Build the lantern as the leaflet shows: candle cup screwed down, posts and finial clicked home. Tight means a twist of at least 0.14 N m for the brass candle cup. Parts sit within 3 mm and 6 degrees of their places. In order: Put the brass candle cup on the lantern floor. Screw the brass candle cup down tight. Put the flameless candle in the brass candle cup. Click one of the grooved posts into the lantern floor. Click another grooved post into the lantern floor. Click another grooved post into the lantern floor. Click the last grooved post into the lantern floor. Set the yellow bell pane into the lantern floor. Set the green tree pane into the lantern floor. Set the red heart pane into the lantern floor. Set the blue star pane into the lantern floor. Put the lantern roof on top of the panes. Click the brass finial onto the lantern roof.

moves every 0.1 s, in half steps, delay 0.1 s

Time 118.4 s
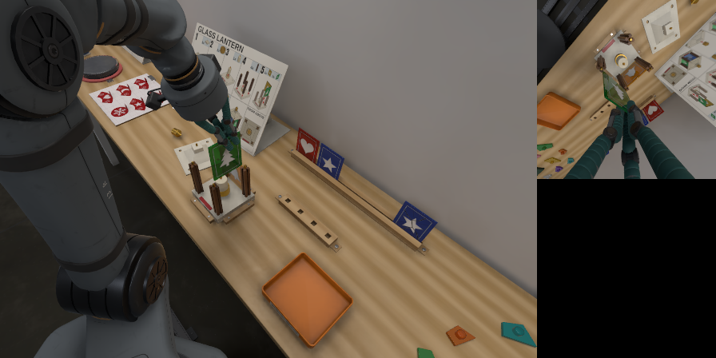C549 R482611376527593524434500575007e454524302

hold
hold
R503506499
R504514499502502501500
R504516499
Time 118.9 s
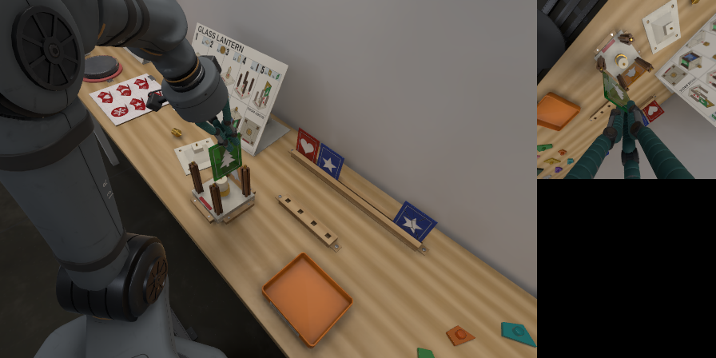C549 R482612375527593524434500575007e454524303

R500516500
R498516499
R498514499
R500508500
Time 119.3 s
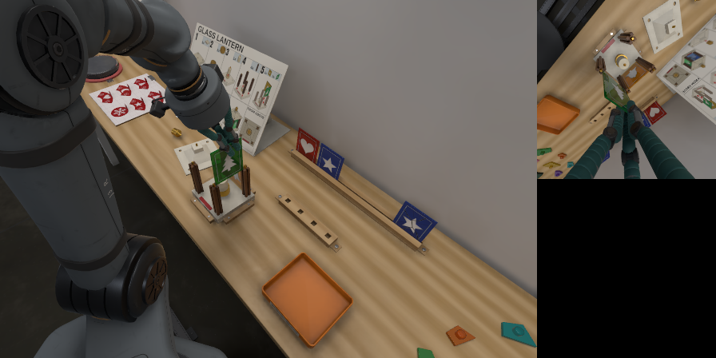C549 R482615376527593525435499576007e454525304

hold
hold
R500524500
R500552500
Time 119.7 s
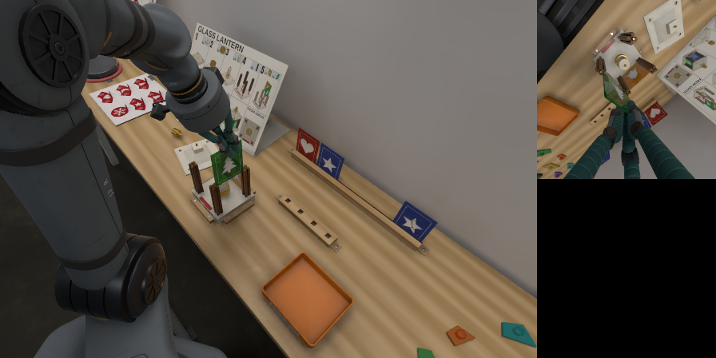C549 R482616376527593525435499576007e454525304

R500568500
R500570500
R499568497
R499562497
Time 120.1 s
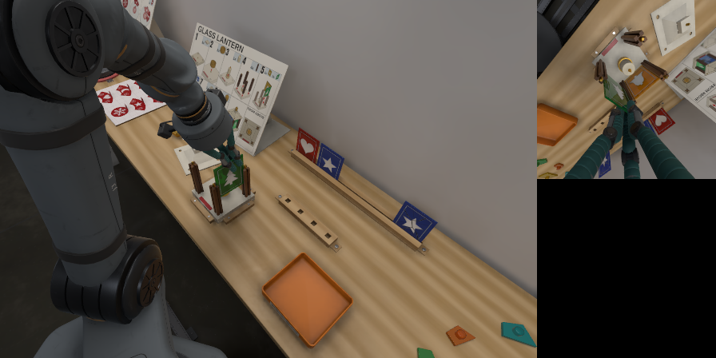C549 R482630376527593524435499576007e454526312

R498548499
R498534499
R499522497
R499514497
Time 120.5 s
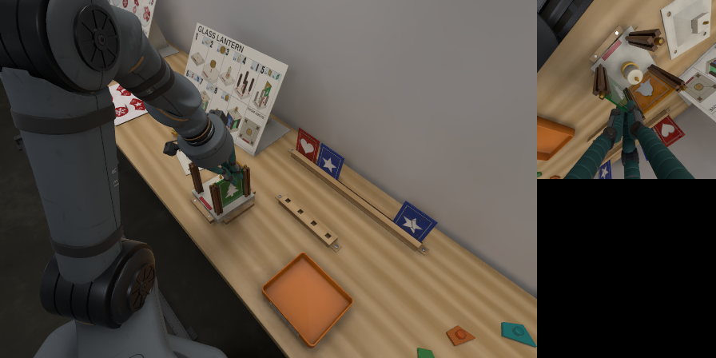C549 R482641376527593525435499576007e454529319

hold
hold
R500502500499500502511
R500500500
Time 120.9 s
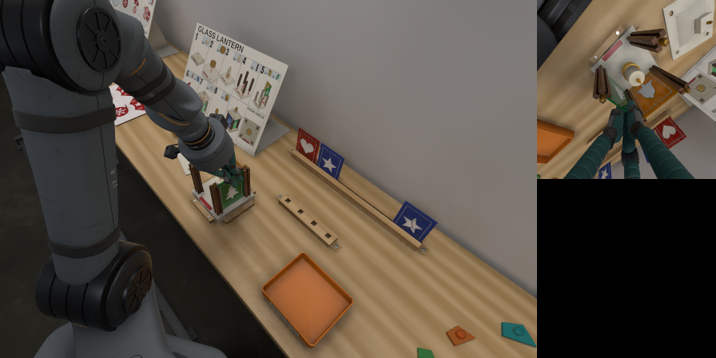C549 R482643376527593525435499576007e454530320

hold
hold
hold
hold
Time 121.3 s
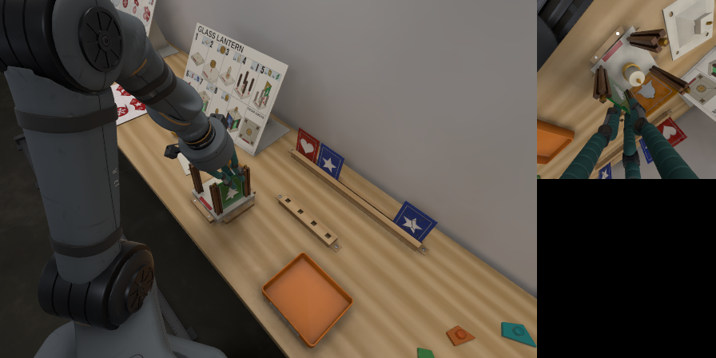C549 R482643376527593525435499576018e455530319

hold
R499464497501500498512
R499434497501498498500
R509438505500490500500
R523460519500480500500
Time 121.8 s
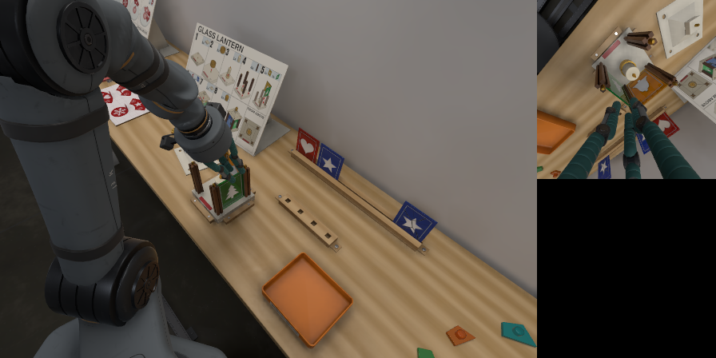C549 R482634375527593526433499575027e454527314

R538482530503470499500
R546498537503464497500
R549504536503462497500
R549504536504462499500
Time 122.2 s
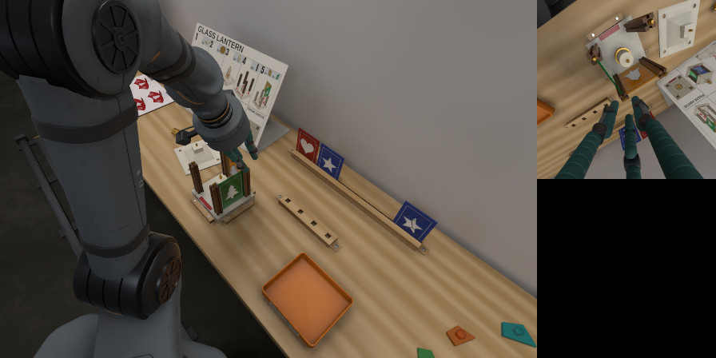C549 R490630382522592532418500557030e462526313

R545502535504462499500
R544502532505462498500
R549504536507462498500
R553504542506462500500
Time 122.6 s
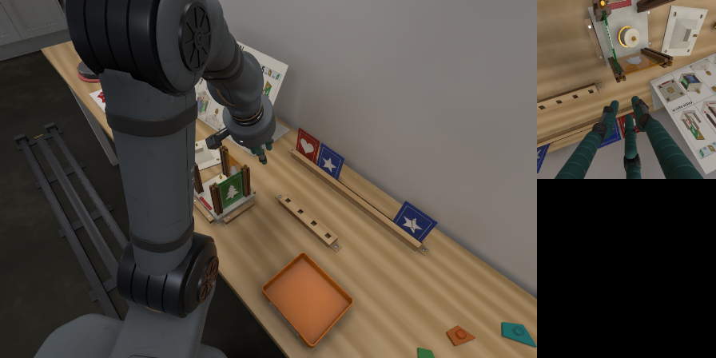C549 R500631390513591540405500531030e476527316

R553504542506462502500
R550504539506462502500
R547502535506462502500
R546502537506462502500
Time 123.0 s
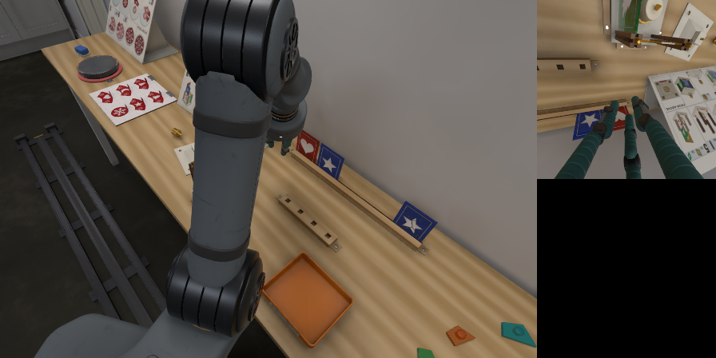C549 R512632399501590545400500503030e495531320

R549502541508462503500
R551504541508462503500
R546502537508462503500
R542502536506462502500
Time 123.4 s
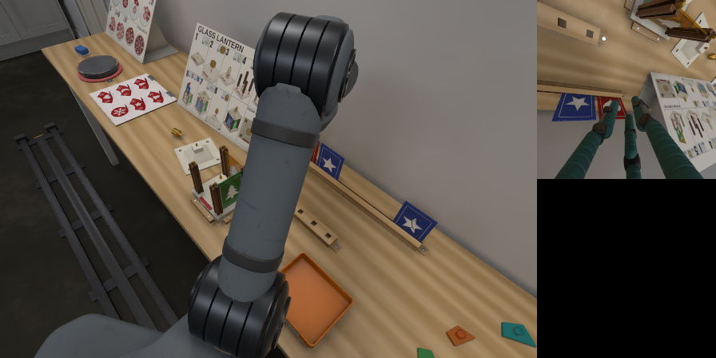C549 R523633407487588546403500474030e511539324

R542502536506462502500
R544504537505464504500
R544504532506468502500
R538504530506470502500e537578540
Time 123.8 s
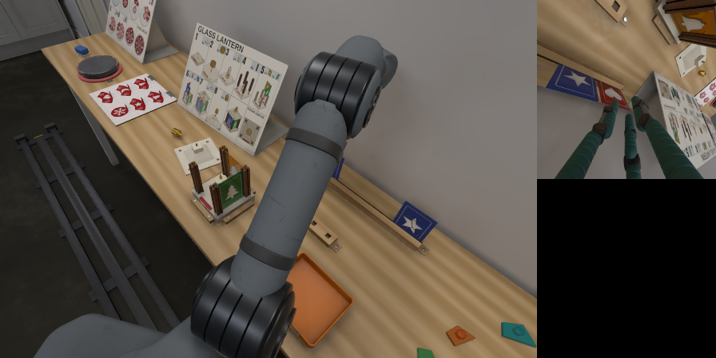C549 R532633415473586542415499448030e523553332

R531502526506476502500e530580540
R521502518504484501500
R511502510503492499500
R505500504503496499500
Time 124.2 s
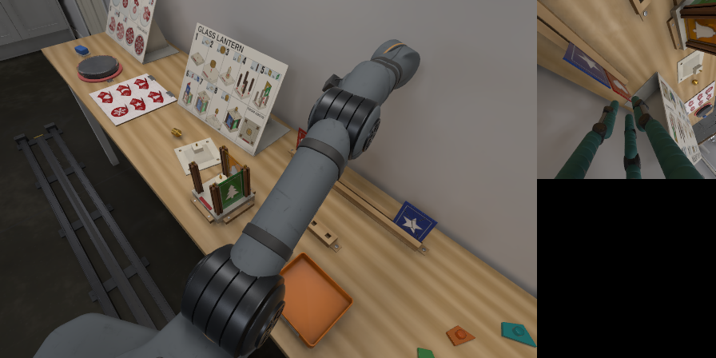C549 R538634419465585539424499435030e531570340

R501498503
R503500503
hold
hold
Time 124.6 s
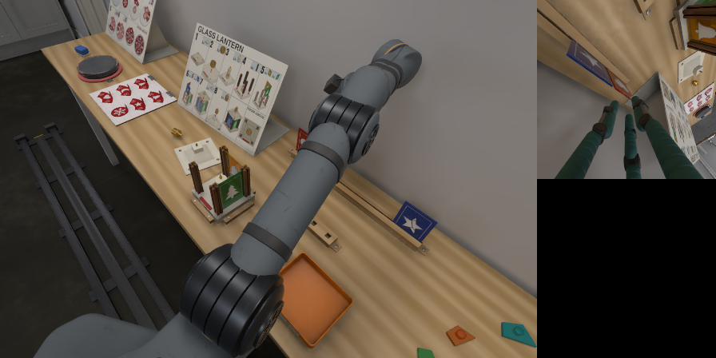C549 R539634419465585540425500434030e531573341

hold
R487520508
R475538517500498500500
R476548521
R483548519
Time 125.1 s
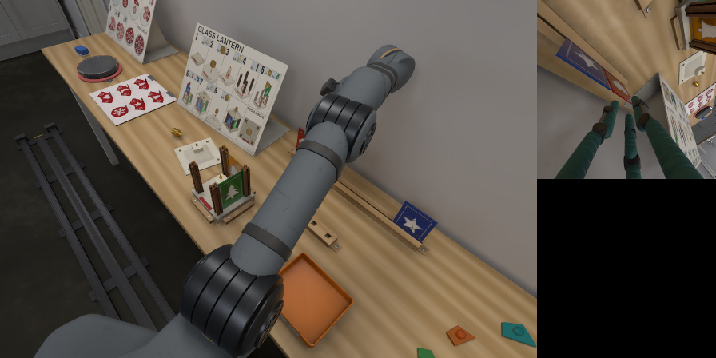C549 R536638421465585539425500433030e530574342

R489536513
R493522508500500500470
hold
R499504502
